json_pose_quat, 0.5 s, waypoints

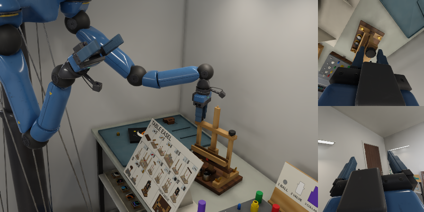R 528 -278 731, 80 -11 59, -14 -99 0, 94. L 670 312 281, -1 0 -100, 15 99 0, 39. Base. Camera 1005 -1078 943, -34 85 -40, 92 38 3
{"right": {"position": [0.528, -0.278, 0.731], "rotation": [0.064, 0.452, -0.032, 0.889], "gripper": 0.094}, "left": {"position": [0.670, 0.312, 0.281], "rotation": [0.005, -0.076, -0.997, 0.001], "gripper": 0.039}, "base": [0.000, 0.000, 0.000]}

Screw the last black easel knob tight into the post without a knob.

{"right": {"position": [0.527, -0.278, 0.731]}, "left": {"position": [0.669, 0.312, 0.281], "rotation": [0.005, -0.078, -0.997, 0.001], "gripper": 0.000}}
